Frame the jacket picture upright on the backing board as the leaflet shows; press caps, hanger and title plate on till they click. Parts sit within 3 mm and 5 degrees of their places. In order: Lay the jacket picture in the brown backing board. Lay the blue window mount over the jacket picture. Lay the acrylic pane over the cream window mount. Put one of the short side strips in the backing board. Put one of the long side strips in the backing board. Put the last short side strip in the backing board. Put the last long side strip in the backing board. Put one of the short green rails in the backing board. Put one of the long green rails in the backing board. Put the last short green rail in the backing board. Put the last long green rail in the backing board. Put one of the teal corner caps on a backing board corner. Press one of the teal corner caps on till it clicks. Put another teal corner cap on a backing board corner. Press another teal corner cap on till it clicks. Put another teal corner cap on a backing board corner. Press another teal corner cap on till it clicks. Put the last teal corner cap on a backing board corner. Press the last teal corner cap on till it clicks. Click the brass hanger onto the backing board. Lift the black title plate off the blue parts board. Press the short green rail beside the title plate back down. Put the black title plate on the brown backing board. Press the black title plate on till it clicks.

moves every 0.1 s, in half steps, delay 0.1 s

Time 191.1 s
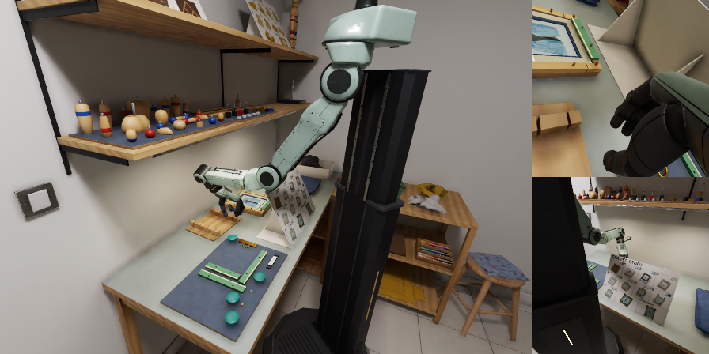C522 R458660517499600501596501528032t519530649i531582650m508582650r487549580e508587470

B490499562
B490499560
R500500500 B490499558
B491499554
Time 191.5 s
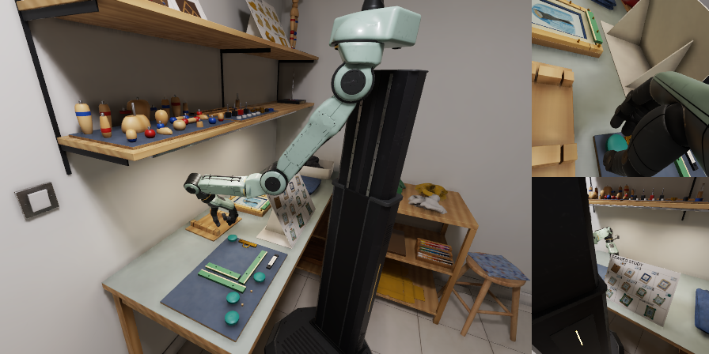C522 R453660496499600501589501546032t519530649i531582650m508582650r487549580e511587459

B492499549
B492499545
B493499541
B494499535
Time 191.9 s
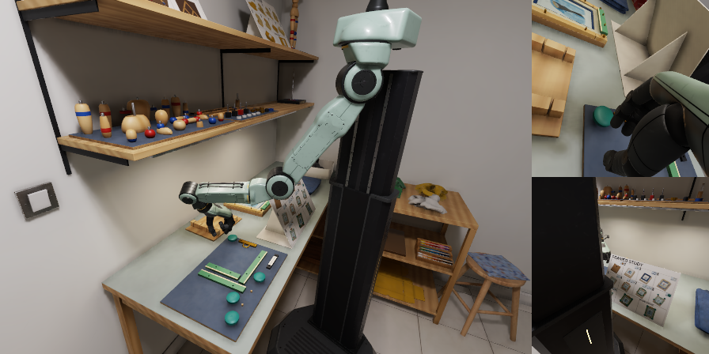C522 R452660478498600501581501559032t519530649i531582650m508582650r487549580e515587451

B495499530
B496499525
R501500502 B497499519
B498499513
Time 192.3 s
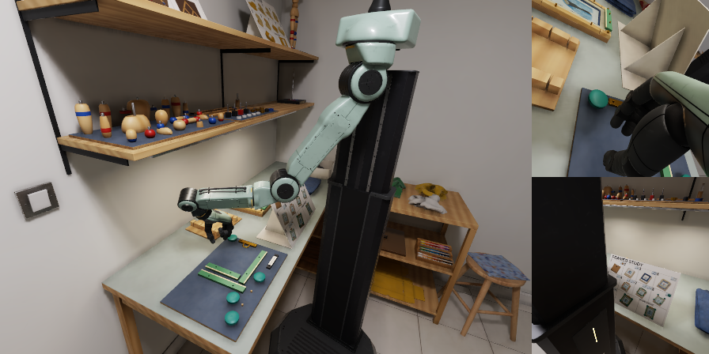C522 R453660467498600501575501566032t519530649i531582650m508582650r487549580e518587446

R499500503
hold
hold
hold
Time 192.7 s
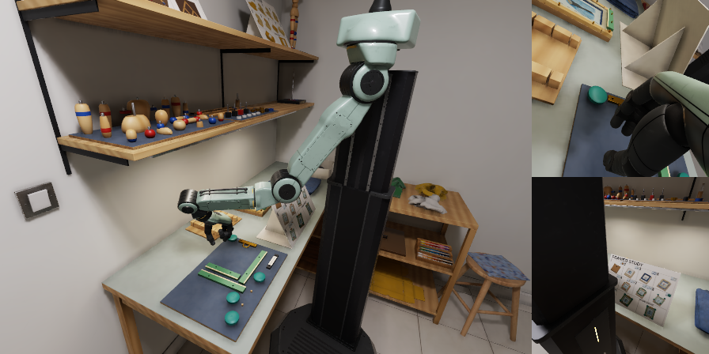C522 R453660465498600501573501568032t519530649i531582650m508582650r487549580e519587445

B500500500 E498500
E484500
E459500
E429501
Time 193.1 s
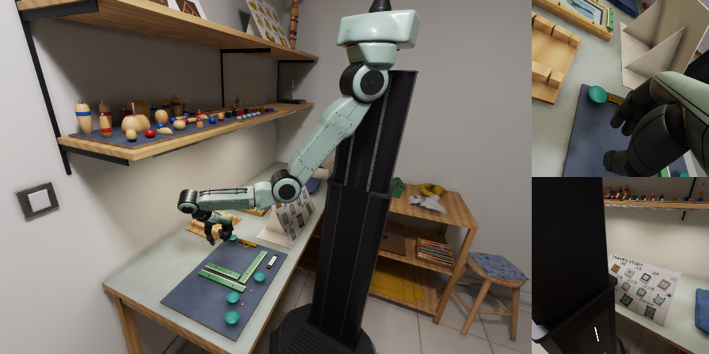C522 R453660465498600501573501568032t519530649i531582650m508582650r487549580e519587445

E399501
E373501
E355501
E345502
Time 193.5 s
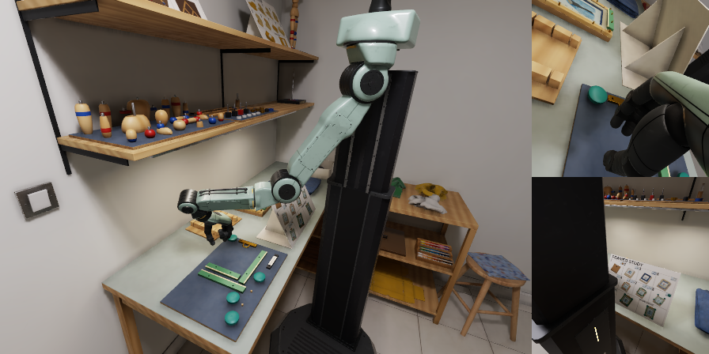C522 R453660465498600501573501568032t519530649i531582650m508582650r487549580e519587445

E343502
E350502
E367502
E391501
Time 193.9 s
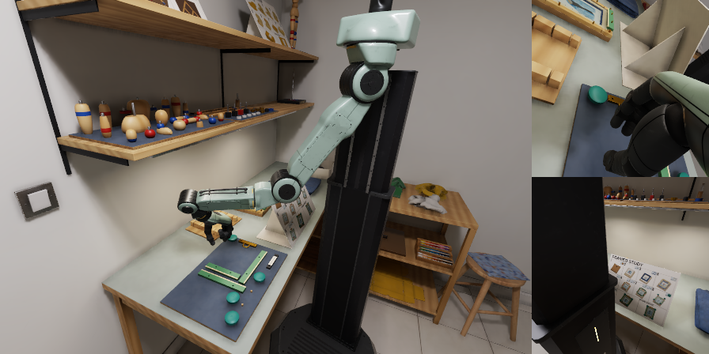C522 R453660465498600501573501568032t519530649i531582650m508582650r487549580e519587445

E421501
E453500
hold
hold
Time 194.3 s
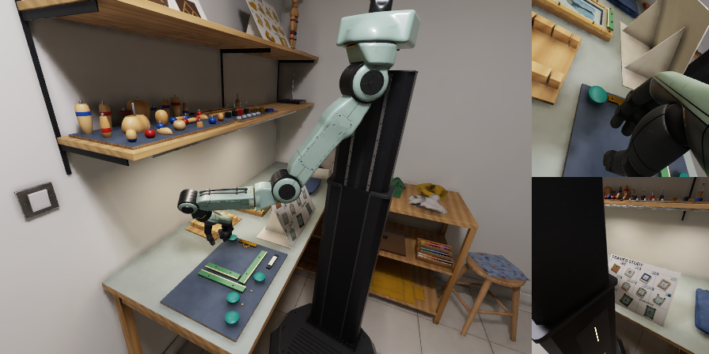C522 R453660465498600501573501568032t519530649i531582650m508582650r487549580e519587445

hold
hold
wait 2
R503502491501494497500
R508504478503490497500
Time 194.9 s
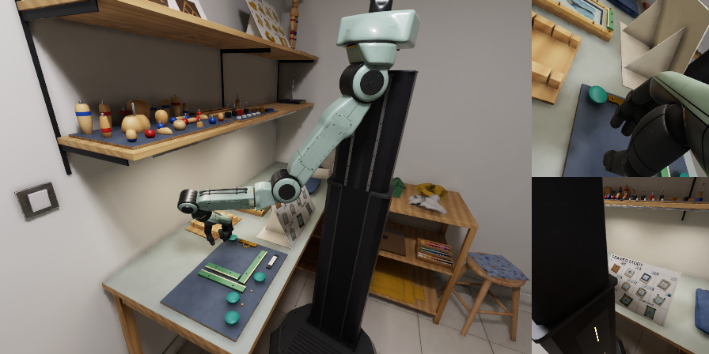C522 R453660465498600501573501568032t519530649i531582650m508582650r487549580e519587445

R514508466504484494500
R517508456508478493500
R518510447510474492500
R521514442509472490500
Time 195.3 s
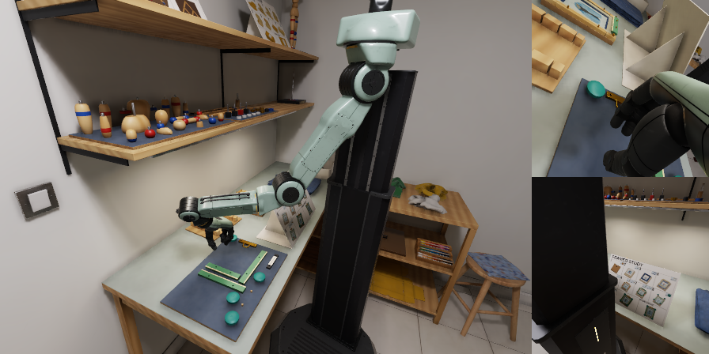C522 R456661459502600505564495576032t519530649i531582650m508582650r487549580e522589441

R522516446509476490500
R518518454508478493500
R513522464505482496500
R511524475503488497500
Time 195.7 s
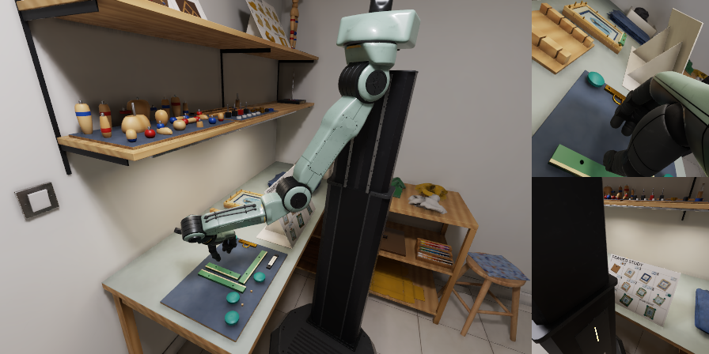C522 R460665447507599513548485587033t519530649i531582650m508582650r487549580e525590434

R506522487
R502518493502498499500
hold
hold
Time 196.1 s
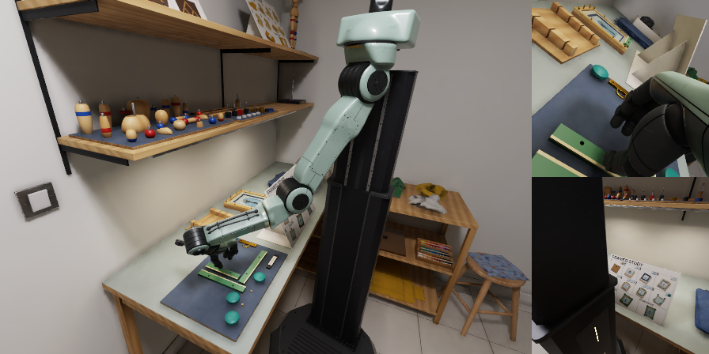C522 R462669444508598516542482589033t519530649i531582650m508582650r487549580e525589432

hold
hold
R501516502498500501500
R499530503
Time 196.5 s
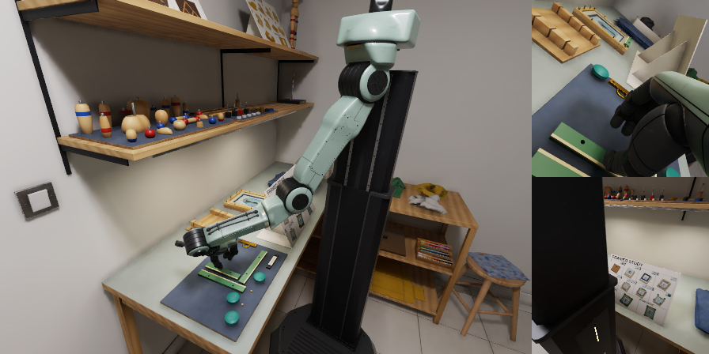C522 R462670444508598516542483589033t519530649i531582650m508582650r487549580e525589431

R501526502
R500516500
R501508502
R504504507
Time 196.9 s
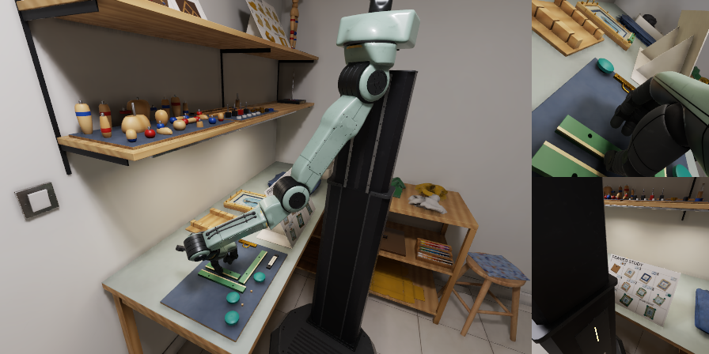C522 R462675444507599515542483589032t519531648i531582650m508582650r487549580e523588431

R505504509
R506504511
R506504511t501499500
R507504508
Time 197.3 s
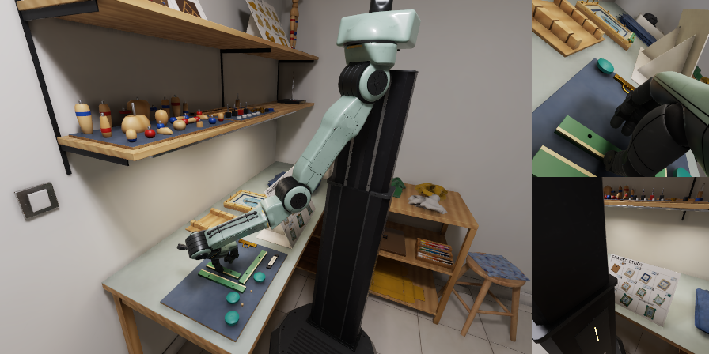C522 R462675446507599515542484589032t519531648i531582650m508582650r487549580e524589432

R507504508
R507502508t501499501
R504502507
hold
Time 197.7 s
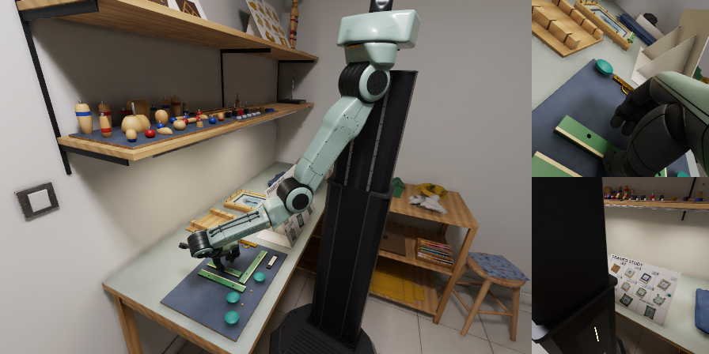C522 R463675447507599515542484589033t520530649i531582650m508582650r487549580e526590433

hold
hold
R502492499
R501482497500500500500
R496480487497498503500
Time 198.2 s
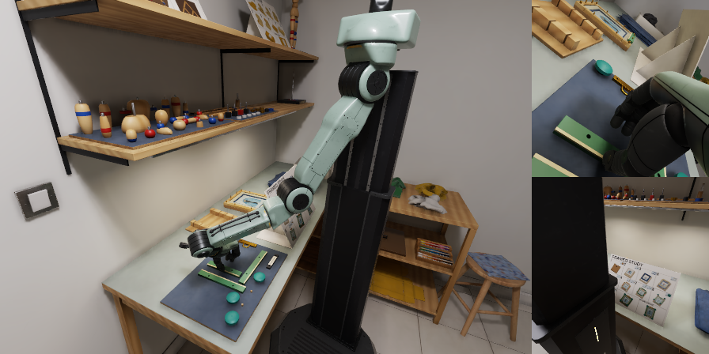C522 R464674447507599515542483589033t520530649i531582650m508582650r487549580e526590433

R493484473493498504500t500501500
R492486456489498506500
R490486446485498507500
R495484449487498506500
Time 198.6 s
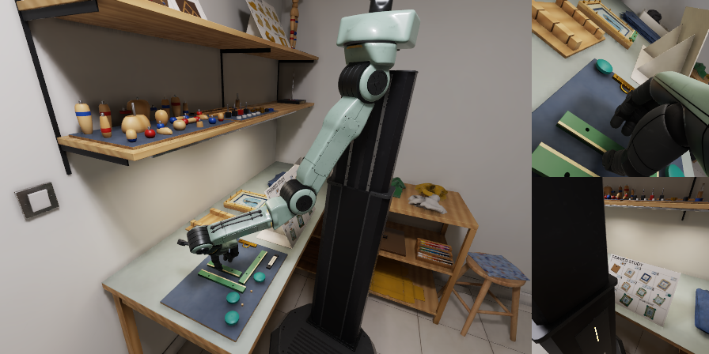C522 R462671441504599510542489590033t520530649i531582650m508582650r487549580e529591433

R500482456489500504500
R502494468491502503500
R501508477492502503500
R499516485
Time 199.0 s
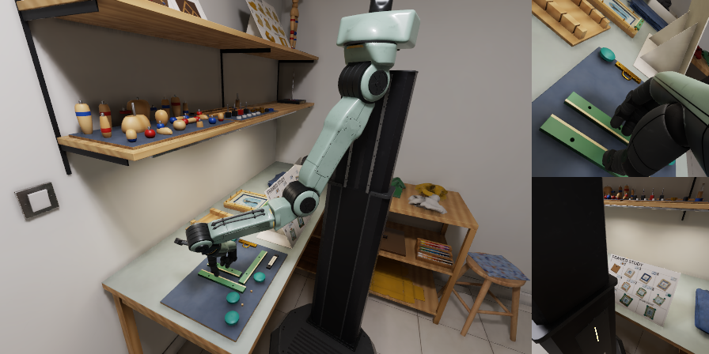C522 R461668431500600501542499591032t520530649i531582650m508582650r487549580e531592431

R498516494
hold
hold
hold
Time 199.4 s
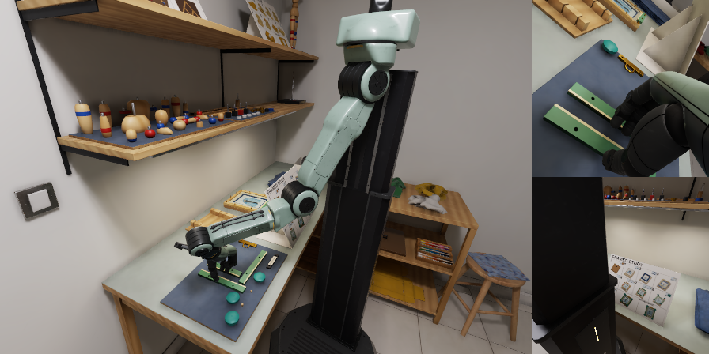C522 R461671429500600500542500591032t520531649i531582650m508582650r487549580e530592431

R502500499
hold
hold
R500514500
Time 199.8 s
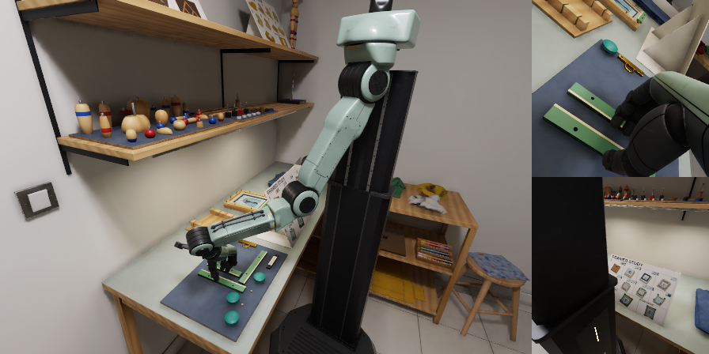C522 R462671429499600500542501591032t520530649i531582650m508582650r487549580e530592431

R500528500
R500530500
R499524498
R500518500
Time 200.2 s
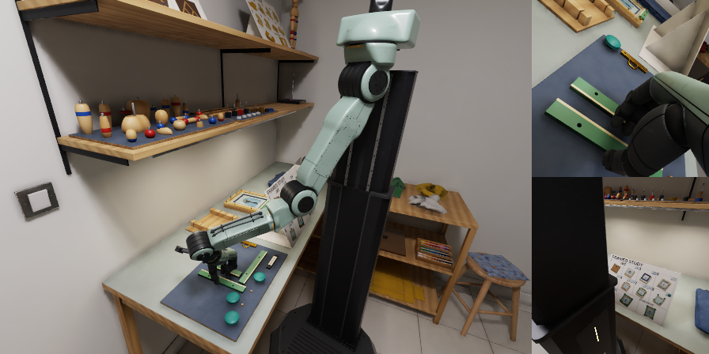C522 R462675429500600500542500591032t520531649i531582650m508582650r487549580e528591430

R500510500
R500504500
Rt499499499
hold
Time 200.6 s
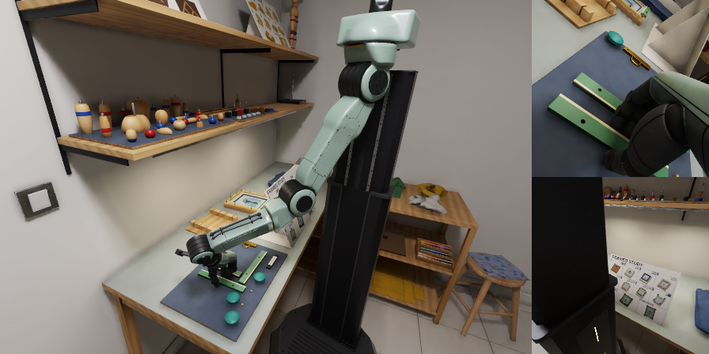C522 R461678429499600500542501591032t520531649i531582650m508582650r487549580e527590429

hold
R502504499t500501500i500498500m500498500
R502506499t500504500i500495500m500495500
Rm500495500
Rt500504500i500494500m500495500
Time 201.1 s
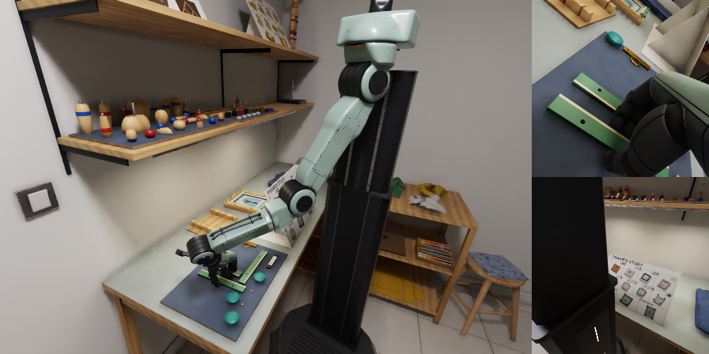C522 R462678429499600500542500591030t519531648i531581650m508580650r487549580e527590429

R499506498t500503501i500493500m500495500
Rt500499500i500493499m500499500
Rt500498500i499492499
R499506498t500503499i499497499m500497499
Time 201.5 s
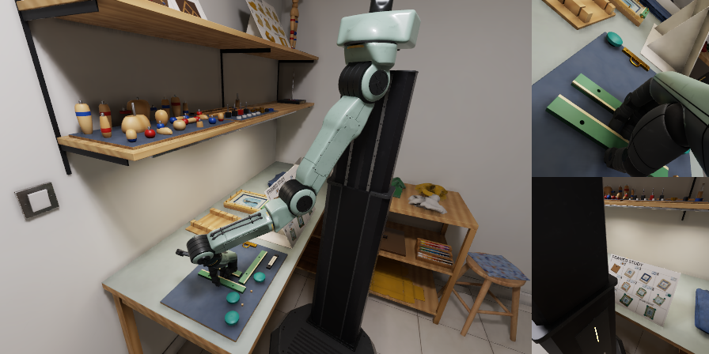C522 R462678429499600500542500591023t519534649i531576651m508576650r487549580e527590429

Rt501510499i499496499m500495499r500500498
Rt501514497i499495498m500494498r500500496
Rt502514497i499494498
Ri499493498m499494497r500500496
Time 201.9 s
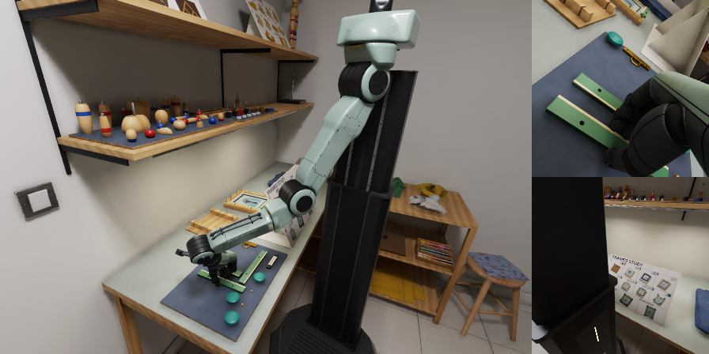C522 R461678429499600500542500591022t519534649i531575650m508575650r487549578e527590429

R500504500t501512497r500500497
R500492500r500500497
R501476502m500494498r500501497
R498460513
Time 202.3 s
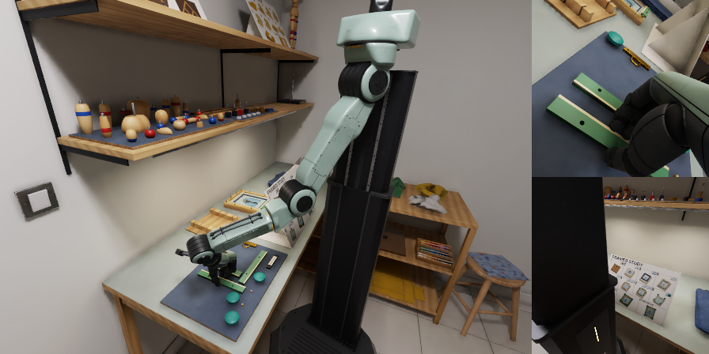C522 R461677429499600500542501591021t519535649i531575650m508575649r487549573e528590430

R497454528r500501497
R491464554
R485478581t501513497i499494499r500501497
R483488601
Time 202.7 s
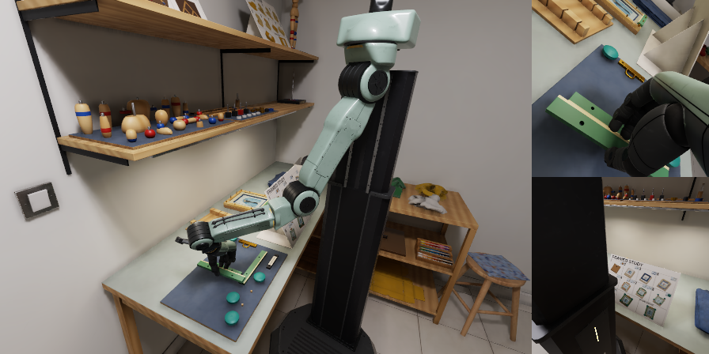C522 R460669436499600499542501591021t519535649i531574650m508575650r487550570e531593434

R483494613
R485494617
R487492618t501512497i499493498m500494498r500501500
R492492621m500497500
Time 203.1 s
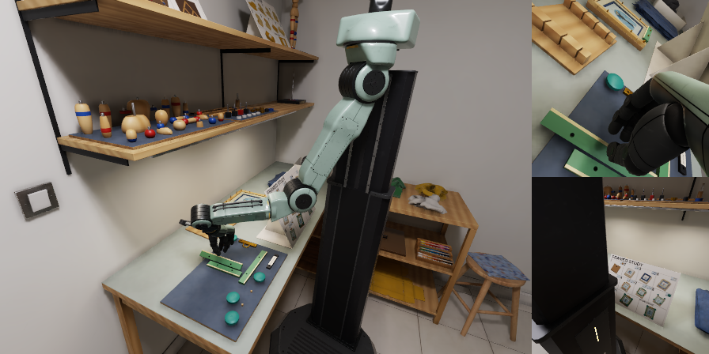C522 R456667460500600499542501591006t520545647i530569649m508570648r487551568e531594442

R495494618t499492503i501502501m500503502r500497512
R497496573t499494503i501499501m500500502r500497512
Rt499498502m500498501
R500500500502500499500t500504500i500496500m500496500
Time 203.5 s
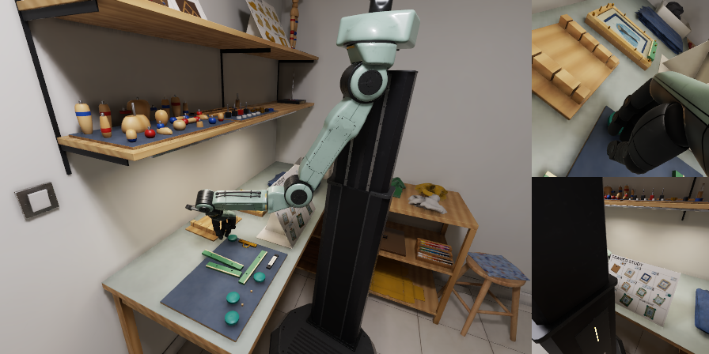C522 R455665482500600498542502591008t519542648i531569650m508570649r487548577e531594450

Rt500505500i500496500m500495500
R499500498t500505500i500496500m500496500
R501500502t500503500i500498500m500496500
R501500502t500493502i501511503m499494495
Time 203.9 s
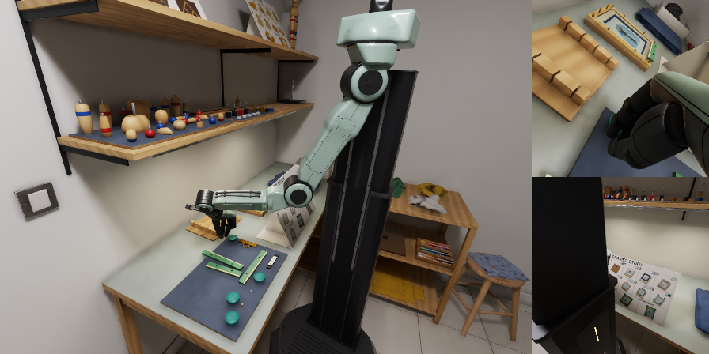C522 R455665482500600499542501591000t519547649i531564650m508564650r487548580e531594450

Rt499472504i499531505m498485478
Rt500455502i493547502m499486456
Rt501454498i490544497m500495454
Rt501468495i493526495m501504468
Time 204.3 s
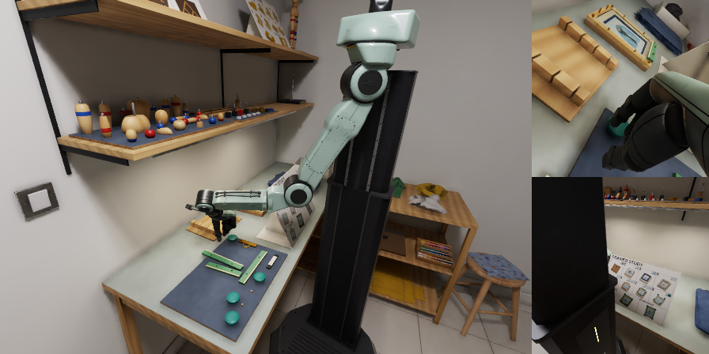C522 R455665482500600499542501591031t519521653i530595655m506547623r487548580e531594450

Rt500482496i494515496m501505486
Rm501503494
hold
R500500500500498500500t500506501i500498501
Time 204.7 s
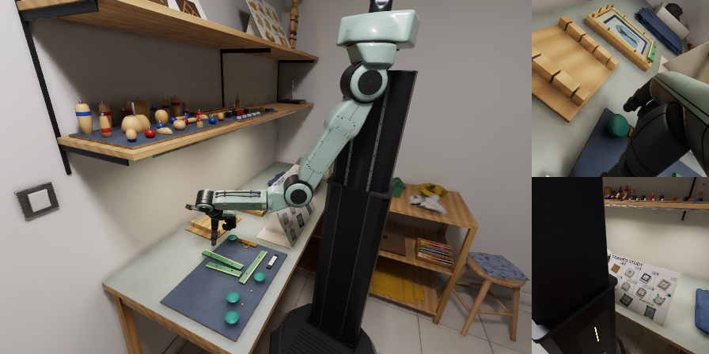C522 R455665482500600499542501591082t519488648i520624649m508552590r487548580e531594450

R499500498500490500500t500510501i500495501
R499500496498480501500t500512501i500492501
R497502492499470503500t500511500i500491500
R497504491501460502500t500510500i500491500
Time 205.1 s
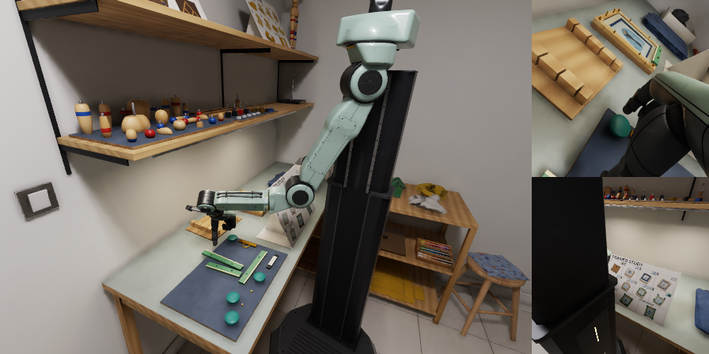C522 R455665482500600498535501594069t520497649i520618650m508553589r487548580e533595450

R495502491501450502500t500510499i500491500
R494502489499440503500t500509496i500490500
R494506487497432503500t501510489i500489495
R494506487497426503500t501511483i500489489
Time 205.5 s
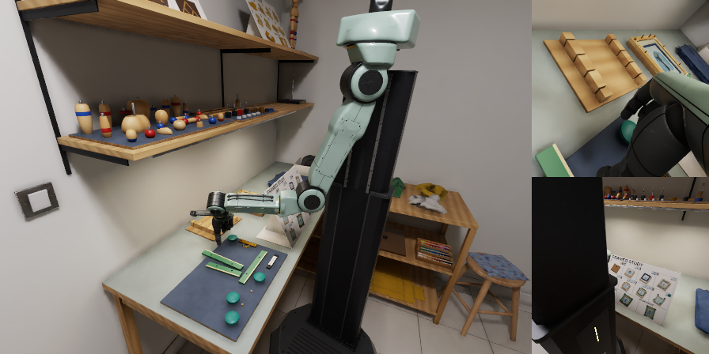C522 R453666480500600498498502600049t520511648i520605650m508553589r487548580e544599449

R492504488497426503500t501506488i501491485
R492504488497430503500t501505491i502492486
R492504490497436503500t501504496i501497494
R494504489497442503500t501509496i500499503m500500499r500500499
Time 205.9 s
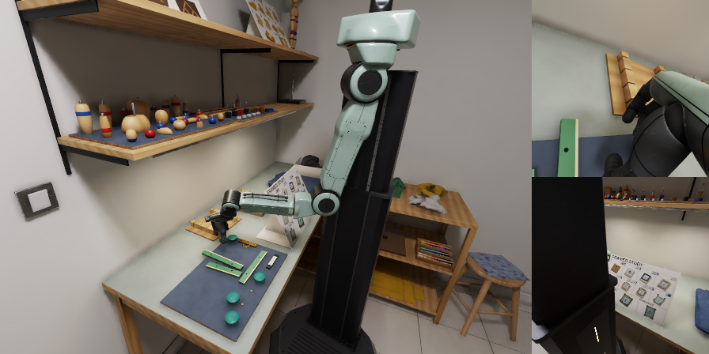C522 R452667477501600496445504584031t521522631i521590634m508553589r487548580e557602450

R494504489497444503500t500500499i500500499m500500501r500500501
R492502490496446501500t501500500i501497497m500500501
R492502490496448501500t500499500i501498496
R492504490496448501500t500501500i500498499
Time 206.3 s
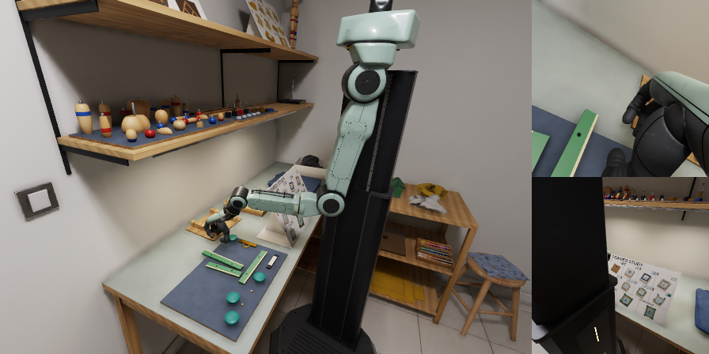C522 R450668474503600495415505552026t522526628i522588631m508553590r487548580e561602450

R495504491498448501500t500503499i501495498m500500499r500500498
R495504491498448501500t500507498i501491497m500499496r500500496
R494504489496446499500t500501500i500499500m500500499r500500499
R492502490496444499500t500498501i499503502m500500501r500500502
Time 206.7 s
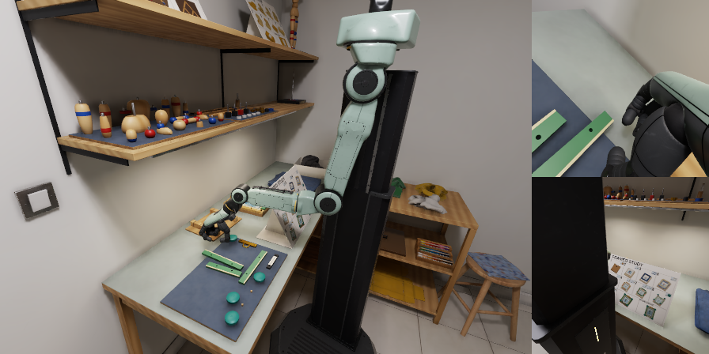C522 R449669472505600495401506514019t522529628i523582629m508552588r487549578e559602452

R492504490497442497500r500500502
R490504489497440497500
R491502486497434497500i500501500
R491498486497434497500
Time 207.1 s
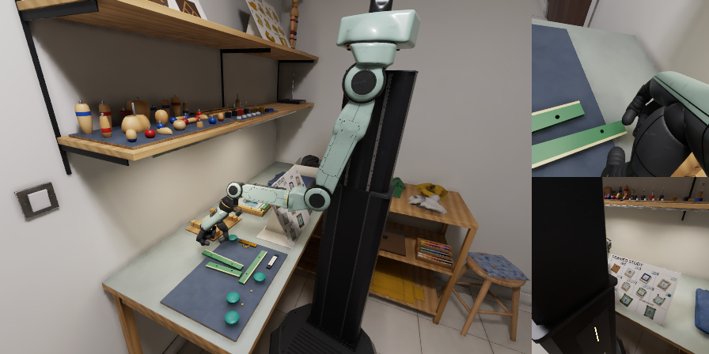C522 R447670469508600497405507470022t522528628i522585631m508552589r487548580e550600457

R492496488499438496500
R494498489499444496500
R494502489499450496500
R495508491499458496500
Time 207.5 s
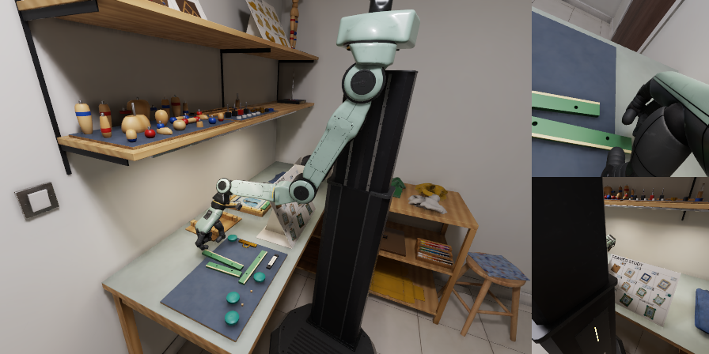C522 R446670467511599501430508429022t522528628i522586631m508552589r487548580e537595462

R497516492499468498500
R498522494499478498500
R499524496499488498500
R500516500
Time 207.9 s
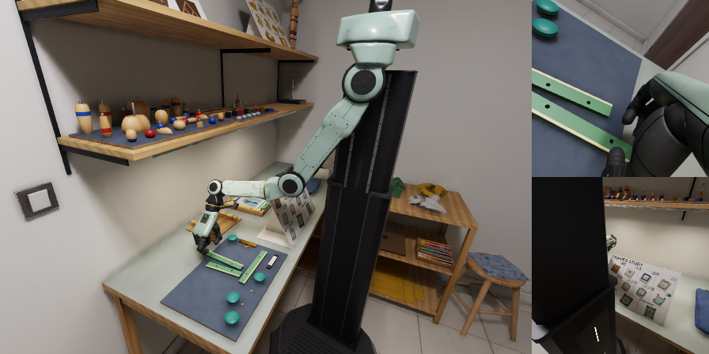C522 R445673465512599504451509414022t522528628i522586631m508552589r487548580e527590465

R502508499500498500500
hold
hold
hold
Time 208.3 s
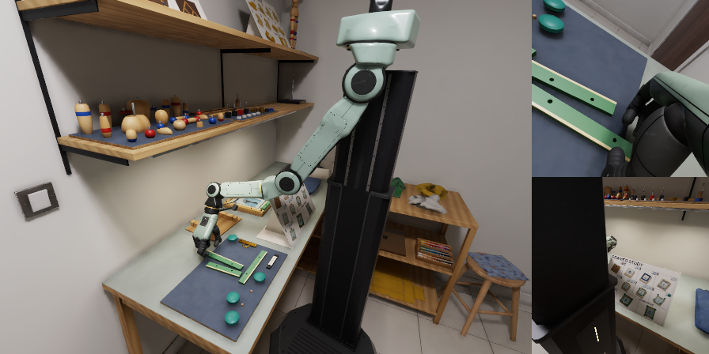C522 R445675465512599504453509412022t522528628i522586631m508552589r487548580e525589465

R499518503494502515500t500503500i500497500
R499534503491502528500t500505500i501495500
R503536501492500522500i501495500
R503528501i501495500
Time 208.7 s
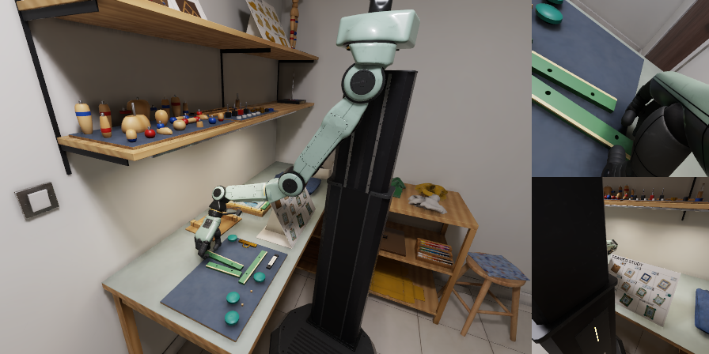C522 R445680465500600499452499412017t522531628i523582631m508552589r487548580e528591466

R498516501i500495500
R498508501t500501500i500495500
Rt500502500i501495500
Rt500501500i500498500
